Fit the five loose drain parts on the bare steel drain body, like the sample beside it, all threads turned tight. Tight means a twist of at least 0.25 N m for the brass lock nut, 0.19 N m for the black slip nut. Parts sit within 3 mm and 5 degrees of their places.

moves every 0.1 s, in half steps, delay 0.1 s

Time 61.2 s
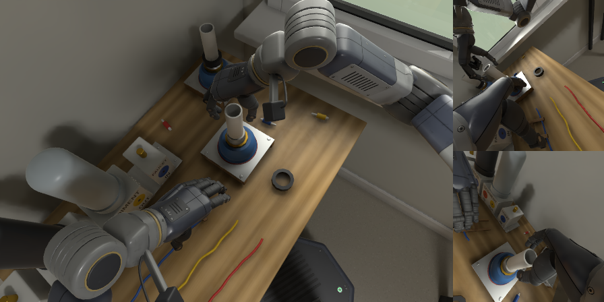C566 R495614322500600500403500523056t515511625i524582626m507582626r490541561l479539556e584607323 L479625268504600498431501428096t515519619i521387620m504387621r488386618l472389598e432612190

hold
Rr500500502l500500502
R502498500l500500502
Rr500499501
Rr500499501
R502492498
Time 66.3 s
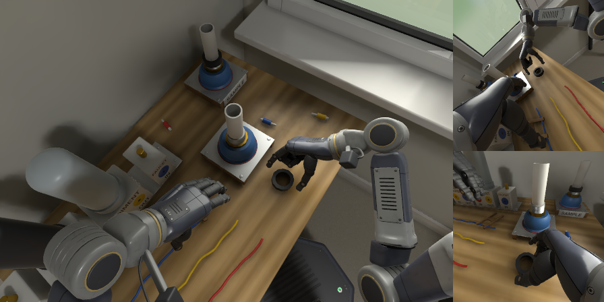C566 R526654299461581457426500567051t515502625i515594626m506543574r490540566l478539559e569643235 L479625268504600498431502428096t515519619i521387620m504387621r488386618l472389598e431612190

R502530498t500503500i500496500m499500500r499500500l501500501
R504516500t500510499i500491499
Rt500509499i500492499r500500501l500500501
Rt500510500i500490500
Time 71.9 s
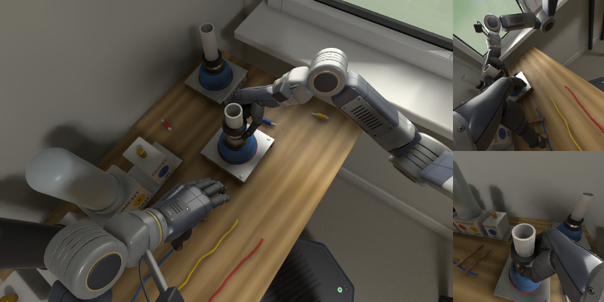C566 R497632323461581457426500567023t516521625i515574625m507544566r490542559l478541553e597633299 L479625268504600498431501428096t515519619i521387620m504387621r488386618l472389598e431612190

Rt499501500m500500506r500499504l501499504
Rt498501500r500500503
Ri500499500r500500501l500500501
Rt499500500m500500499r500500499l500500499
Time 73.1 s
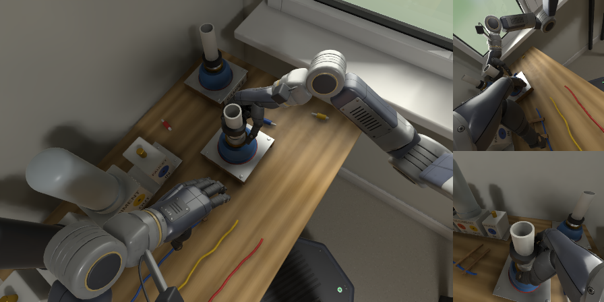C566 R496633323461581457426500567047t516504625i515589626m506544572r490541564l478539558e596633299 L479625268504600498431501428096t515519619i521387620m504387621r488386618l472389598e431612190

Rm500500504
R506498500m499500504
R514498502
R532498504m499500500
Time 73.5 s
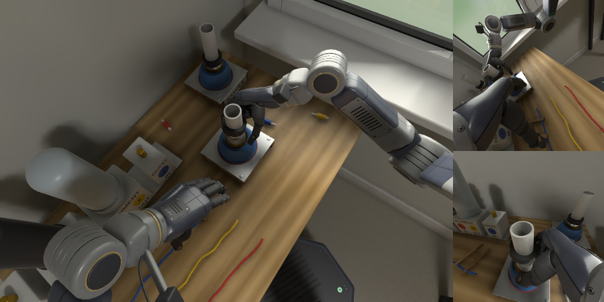C566 R498633323461581457426500567048t515503625i515590626m506543577r490541566l479539559e597633299 L479625268504600498431501428096t515519619i521387620m504387621r488386618l472389598e431612190

R550498501m500500498
R556498485
R548498467
R533500453
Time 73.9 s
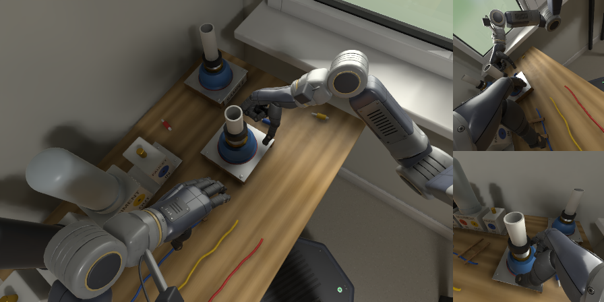C566 R508633321460581457426500567050t515503625i514592625m506544575r490541566l479539559e601637291 L479625268504600498431501428096t515519619i521387620m504387621r488386618l472389598e431612190

R525500450i501497500e507518460
R530502472i502494501e512510474
R530504510
R505502550i500499500
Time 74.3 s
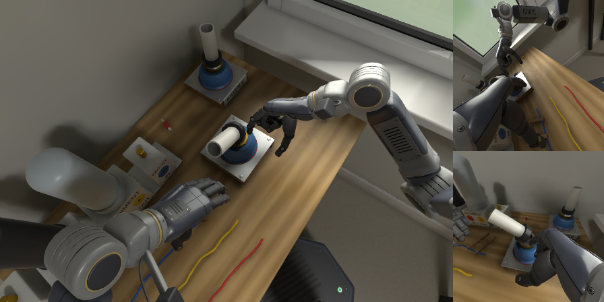C566 R514633316460581457426499567048t515503625i515589625m506544575r490541566l479539559e603640284 L479625268504600498431502428096t515519619i521387620m504387621r488386618l472389598e431612190

R471500570i500501500
R433498547
R414498507
R444498477
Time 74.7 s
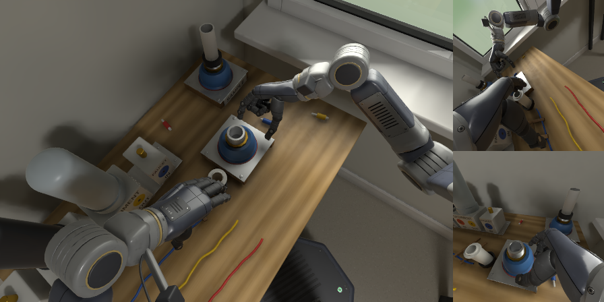C566 R502633326462581456425501567049t515503625i515590625m506544575r490541566l479539559e599634298 L479625269504600498431501428096t515519619i521387620m504387621r488386618l472389598e431612190

R487498464
R526500476e516512476
R548500493
R552500489
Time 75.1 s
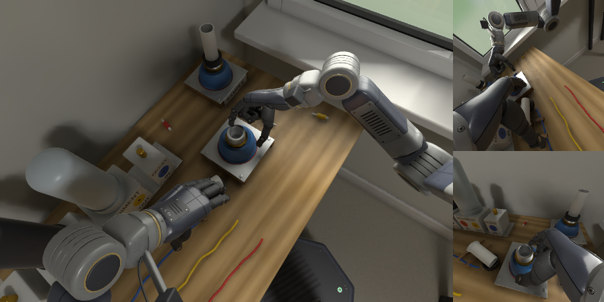C566 R505633322461581457426500567050t515503625i515592625m506543575r490541566l479539559e601636294 L479625268504600498431502428096t515519619i521387620m504387621r488386618l472389598e431612190

R544502473
R529502458i500497500
R519502452i500495501
R524502476i500493501
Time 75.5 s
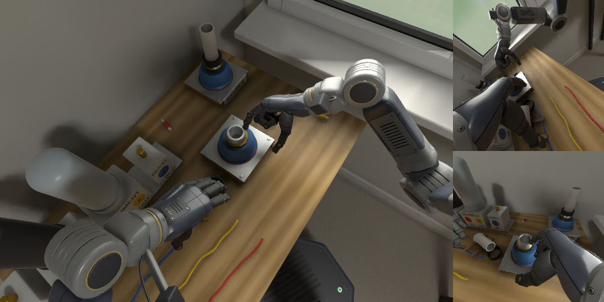C566 R512633315460581457426499567049t515503625i515591625m506543575r490541566l479539559e602640284 L479625268504600498431501428096t515519619i521387620m504387621r488386618l472389598e431612190

R528502516i500497500
R503500556i500501500
R467500574e501460580
R429498549e481460580
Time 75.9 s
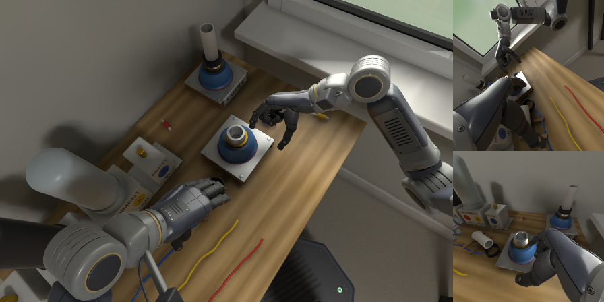C566 R512633324461581457425500567048t515503625i515590626m506543575r490541566l479539559e603636291 L479625268504600498431501428096t515519619i521387620m504387621r488386618l472389598e431612190

R414498509e465474559
R442498477
R485498464
R526498478
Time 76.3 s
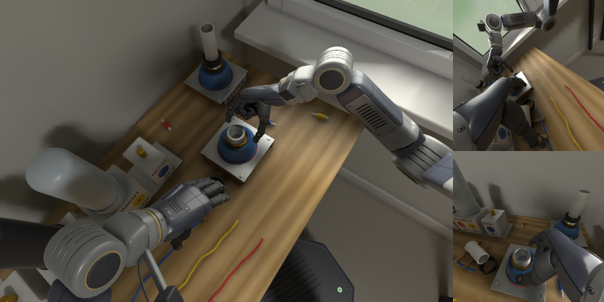C566 R500633322461581457426500567049t515503625i515591626m506543575r490541566l479539559e599634297 L478625268504600498431502428096t515519619i521387620m504387621r488386618l472389598e431612190

R548500495
R550502489i500498500
R544502471
R531500456i500496500
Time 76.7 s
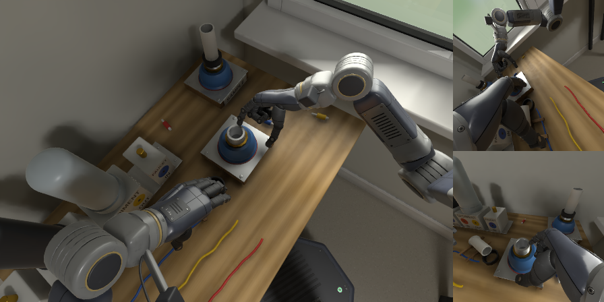C566 R510633320460581457426499568051t515503625i515595625m506543575r490541566l479539559e602638289 L479625268504600498431501428096t515519619i521387620m504387621r488386618l472389598e431612190

R521502452i500493501
R524504476i500492501
R526502516i500497500
R503500556i500501500e513474548
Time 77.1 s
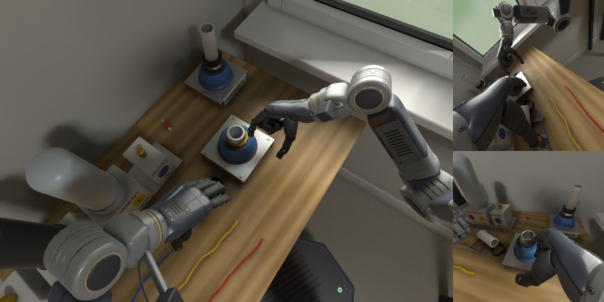C566 R515633316461581457426500567047t515503625i515588626m506543575r490541566l479539559e603641283 L479625268504600498431502428096t515519619i521387620m504387621r488386618l472389598e431612190

R473500574e505462576
R475498552
R490496516
R500496498
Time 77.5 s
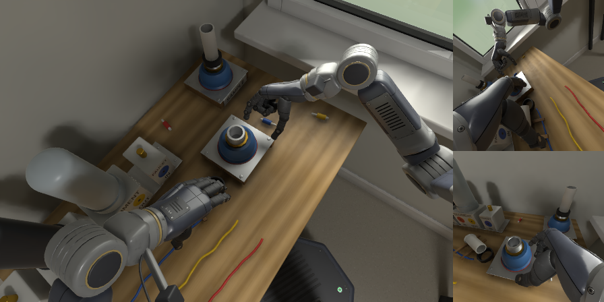C566 R511633327461581456426500567048t515503625i515590626m506543575r490541566l479539559e604635293 L479625269504600498431501428096t515519619i521387620m504387621r488386618l472389598e431612190

hold
hold
R500500500
R500502500
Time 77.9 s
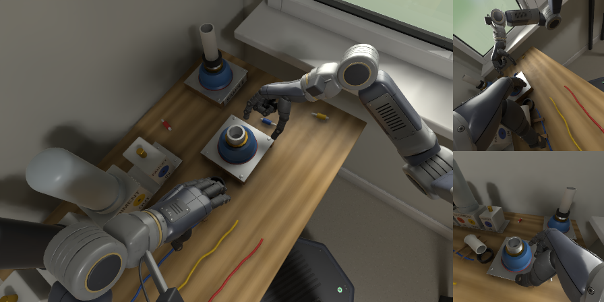C566 R511633326461581457426500567048t515503625i515590626m506543575r490541566l479539559e603635293 L479625268504600498431501428096t515519619i521387620m504387621r488386618l472389598e431612190

R500502500
hold
hold
R456498495
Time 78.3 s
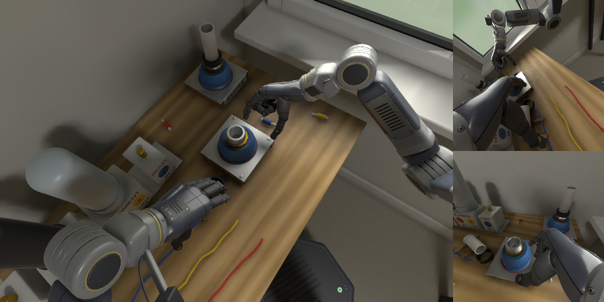C566 R511634327461581457426500567048t515503625i515590626m506543575r490541566l479539559e603635293 L479625268504600498431501428096t515519619i521387620m504387621r488386618l472389598e431612190

R420498491
R442500479
R488500468
R526500478
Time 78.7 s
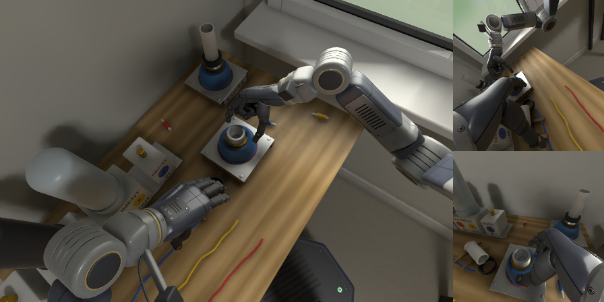C566 R500634323461581457426500567048t515503625i515590626m506543575r490541566l479539559e598634297 L478625269504600498431501428096t515519619i521387620m504387621r488386618l472389598e431612190

R548498493
R552500487
R546502471e519516462
R529502456i500494501
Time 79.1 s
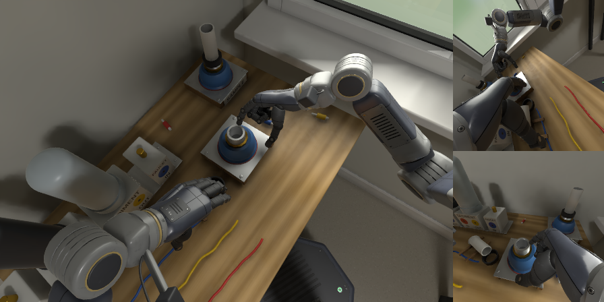C566 R510634320460581458426499568051t515503625i513596625m506543575r490541566l479539559e602638289 L479625268504600498431501428096t515519619i521387620m504387621r488386618l472389598e431612190

R519500450i502492501
R522498472i504491501
R526500514i502497500
R503502554i500501500
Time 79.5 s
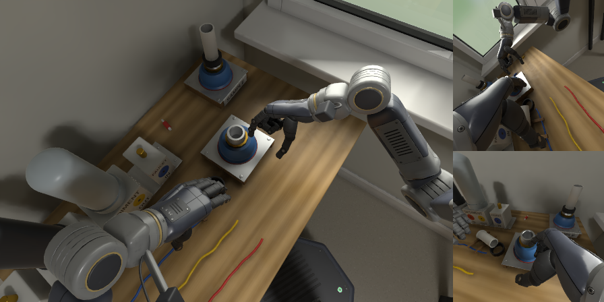C566 R515634316461581457426500567047t515503625i515587625m506543575r490541566l479539559e603640283 L479625268504600498431502428096t515519619i521387620m504387621r488386618l472389598e431612190

R467500576i499503500
R429498551
R414498509e467472558
R442498477i500501500
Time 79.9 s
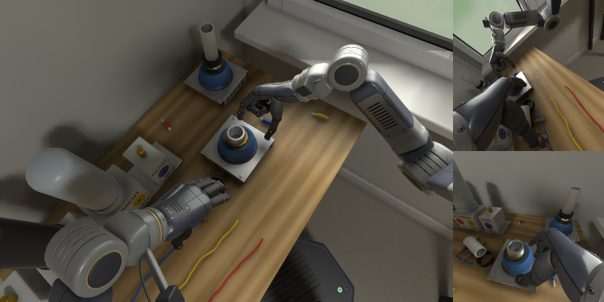C566 R504634327461581456425500567048t515503625i515590626m506543575r490541566l479539559e601635295 L479625269504600498431501428096t515519619i521387620m504387621r488386618l472389598e431612190

R487498464
R526500476
R548500493
R552500489
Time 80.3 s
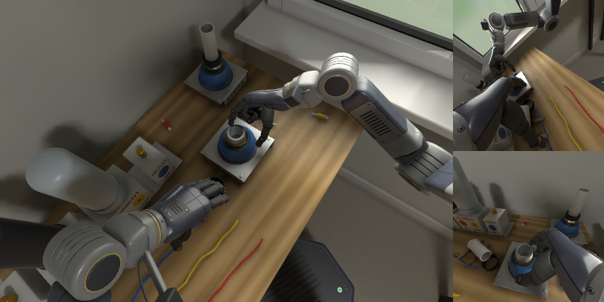C566 R505634322461581457426500567051t515503625i514595625m506543575r490541566l479539559e601636294 L479625268504600498431502428096t515519619i521387620m504387621r488386618l472389598e431612190

R544500471i501495501
R529500454i501494501
R519500450i502493501
R522500472i504491501
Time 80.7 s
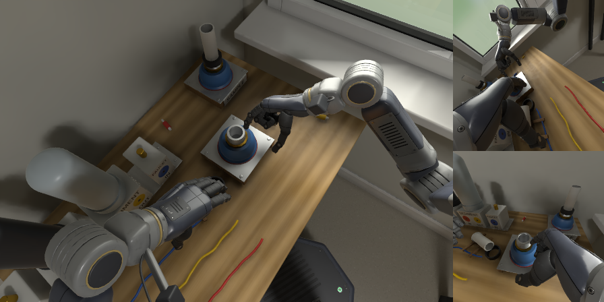C566 R512634315460581457426500568049t515503625i513591625m506543575r490541566l479539559e602640283 L479625269504600498431501428096t515519619i521387620m504387621r488386618l472389598e431612190

R526500514i502497500e516494502
R503500554i500501500
R467500574i499503500
R429498551
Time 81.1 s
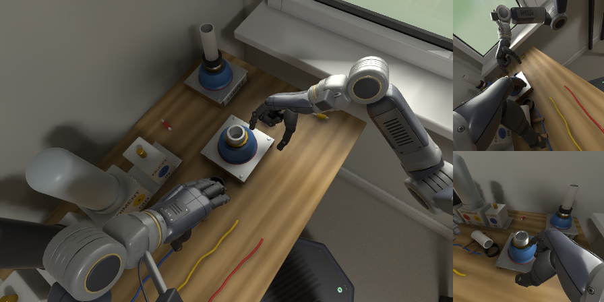C566 R512634324461581457426500567048t515503625i515589626m506543575r490541566l479539559e604636291 L479625268504600498431501428096t515519619i521387620m504387621r488386618l472389598e432612190

R412498511
R442498477
R487498462
R528500476
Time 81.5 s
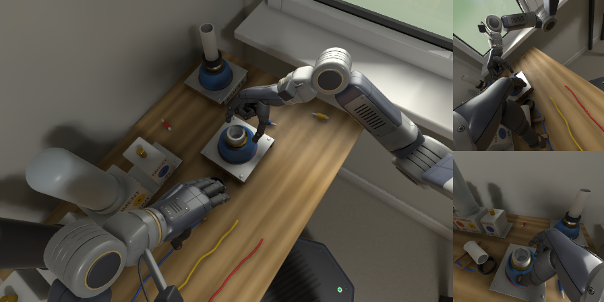C566 R500634323461581457425500567048t515503625i515590626m506543575r490541566l479539559e599634297 L478625268504600498431502428096t515519619i521387620m504387621r488386618l472389598e432612190

R548500493e526512474
R550500489
R544500471i501494501
R531500454
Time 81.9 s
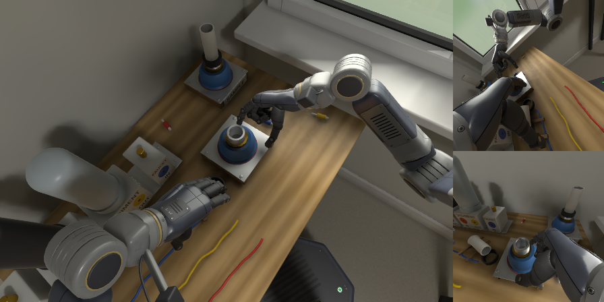C566 R510634320460581457426500568051t515503625i513595625m506543575r490541566l479539559e603638289 L479625269504600498431501428096t515519619i521387620m504387621r488386618l472389598e431612190

R519500450i502493501
R522498472i504492501
R526500514i502497500
R503500556i500501500
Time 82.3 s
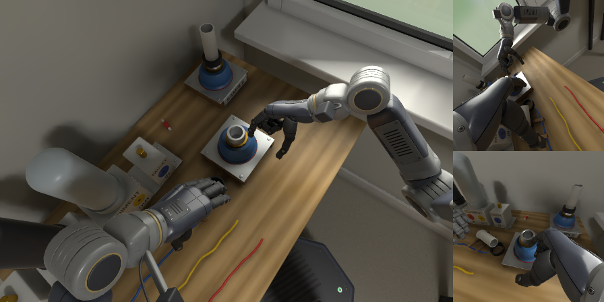C566 R515634316461581457426500567047t515503625i516587626m506543575r490541566l479539559e604640282 L479625268504600498431502428096t515519619i521387620m504387621r488386618l472389598e431612190

R467500574i499503500
R431498549e479462580
R412498511e467470560
R440498495
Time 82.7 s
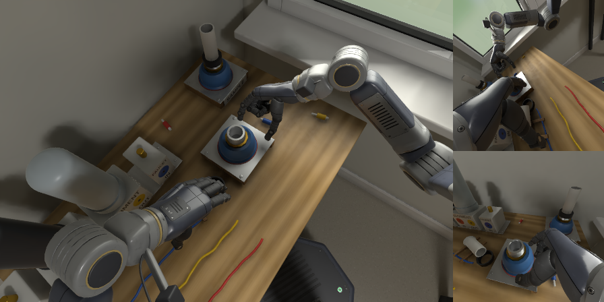C566 R502634327462581456425501567048t515503625i515590626m506543575r490541566l479539559e600633298 L479625269504600498431501428096t515519619i521387620m504387621r488386618l472389598e431612190

R478498492
hold
hold
hold
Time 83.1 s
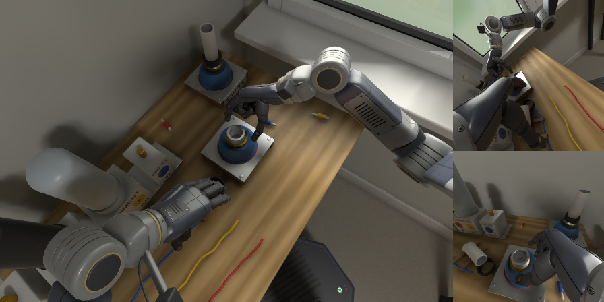C566 R499634326461581457426500567048t515503625i515590626m506543575r490541566l479539559e599633299 L479625268504600498431502428096t515519619i521387620m504387621r488386618l472389598e432612190

hold
R504500482
R510500468
R528500478
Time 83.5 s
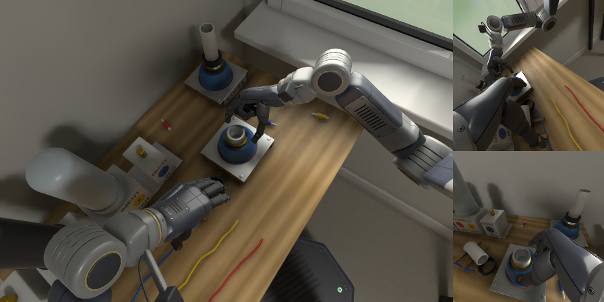C566 R500634323461581457426500567048t515503625i515590626m506543575r490541566l479539559e599634297 L479625268504600498431501428096t515519619i521387620m504387621r488386618l472389598e432612190

R546500493
R552500487
R546500471i501495500
R531500456i501493501
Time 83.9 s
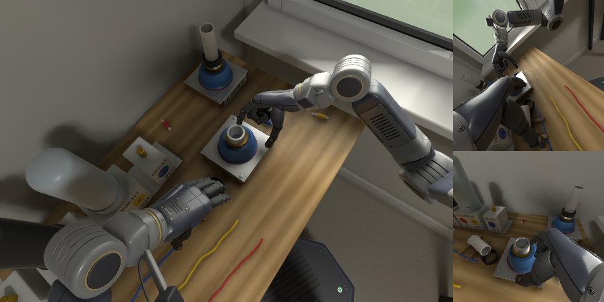C566 R510634320460581457426500568051t515503625i513595625m506543575r490541566l479539559e603638288 L479625269504600498431501428096t515519619i521387620m504387621r488386618l472389598e432612190

R519498450i502493501e505516464
R522498472i503492501
R526500516i501498500
R503500556i500502500
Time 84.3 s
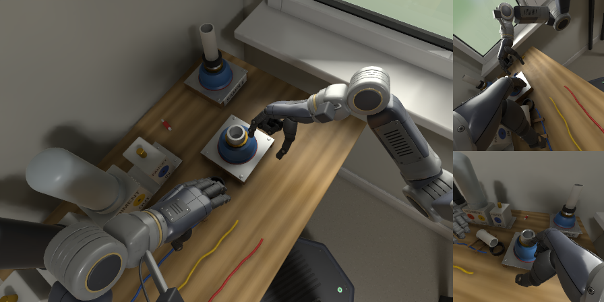C566 R515634316461581457426500567047t515503625i515587625m506543575r490541566l479539559e604640283 L479625268504600498431502428096t515519619i521387620m504387621r488386618l472389598e431612190

R467500574
R429498549
R412498509
R440498479e476490524
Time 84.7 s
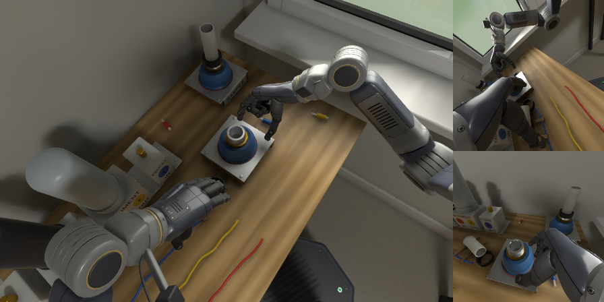C566 R502634326462581456425501566048t515503625i515590626m506543575r490541566l479539559e600634298 L479625269504600498431501428096t515519619i521387620m504387621r488386618l472389598e431612190

R486500468
R528500480
R550500495
R554500489
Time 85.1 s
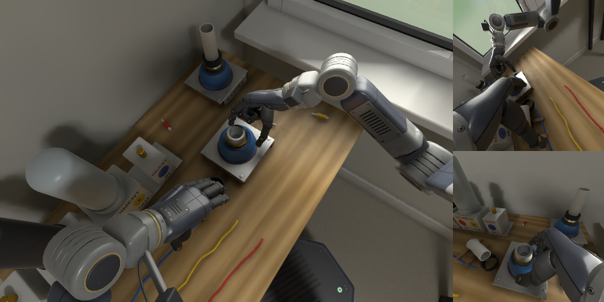C566 R505634323461581457426500567050t515503625i515593625m506543575r490541566l479539559e601635294 L479625268504600498431502428096t515519619i521387620m504387621r488386618l472389598e432612190

R548498469
R533498451i500497500
R519500448
R520500476i502496501e508508478
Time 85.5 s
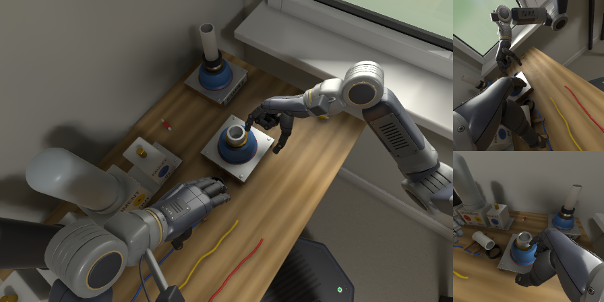C566 R512634315460581457426500567048t515503625i514590625m506543575r490541566l479539559e603640283 L479625268504600498431501428096t515519619i521387620m504387621r488386618l472389598e432612190

R524500518i501499500
R503500556i500501500
R467500574
R429498549i500501500
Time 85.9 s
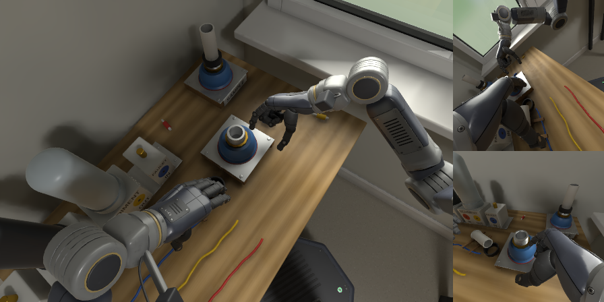C566 R512635324461581457426500567048t515503625i515590625m506543575r490541566l479539559e604636291 L479625268504600498431501428096t515519619i521387620m504387621r488386618l472389598e431612190

R412498509
R440498479
R484498468e496504496
R526500480e516510478
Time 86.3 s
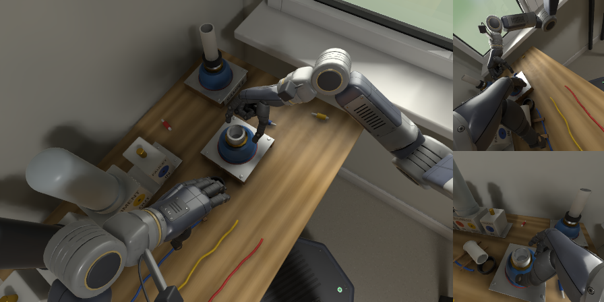C566 R499634323462581457425500567048t515503625i515590625m506543575r490541566l479539559e599634297 L478625268504600498431502428096t515519619i521387620m504387621r488386618l472389598e431612190

R552500495e524512470
R556500487e523516462
R548500469
R531500452
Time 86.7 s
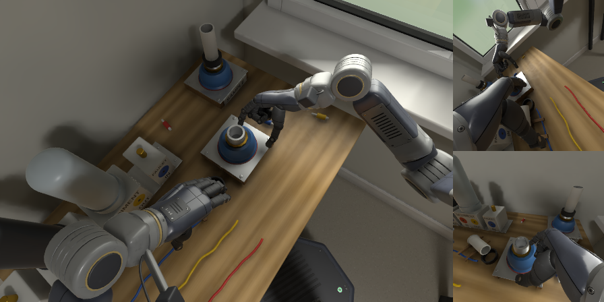C566 R510635320460581457426500567050t515503625i514593625m506543575r490541566l479539559e604638288 L479625269504600498431501428096t515519619i521387620m504387621r488386618l472389598e432612190

R519498448i501496501
R522498476
R524500518i501499500
R499502556i500501500
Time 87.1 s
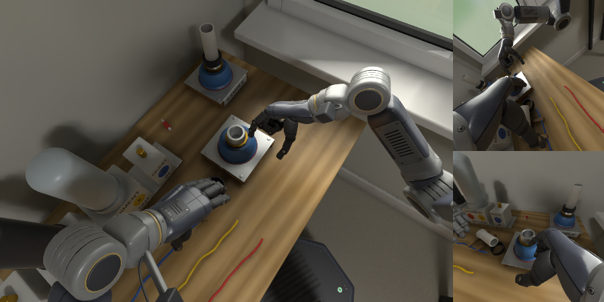C566 R515634316461581457426500567048t515503625i515589626m506543575r490541566l479539559e604640282 L479625268504600498431502428096t515519619i521387620m504387621r488386618l472389598e432612190

R465502575
R431498549
R414496513e467472562
R440498495
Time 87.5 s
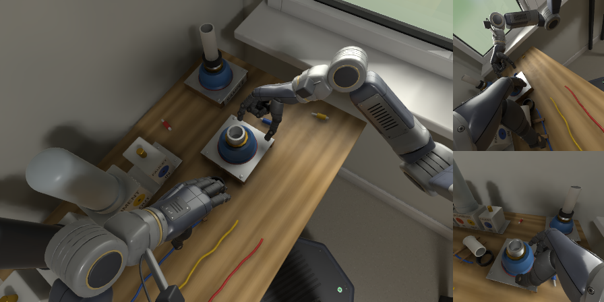C566 R502635327461581456425501567049t515503625i515591626m506543575r490541566l479539559e600633298 L479625269504600498431501428096t515519619i521387620m504387621r488386618l472389598e431612190

R478498492
hold
hold
hold
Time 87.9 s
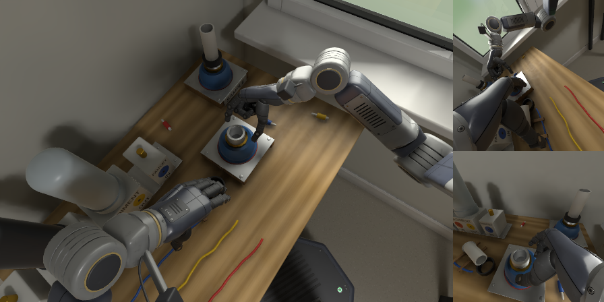C566 R499634326461581457426500567049t515503625i515591626m506543575r490541566l479539559e599633299 L479625268504600498431501428096t515519619i521387620m504387621r488386618l472389598e431612190

hold
R494500494t500507500i500493500
R490498488t500510500i500490500
R488498484t500510500i500490500
